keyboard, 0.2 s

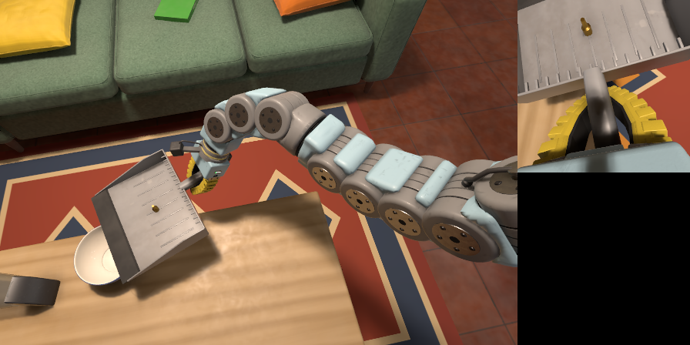R -180 701 326, -47 84 -27, -50 0 87, 0. Base. Camera 813, -3 89 46, 100 3 0

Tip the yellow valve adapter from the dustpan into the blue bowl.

> w1
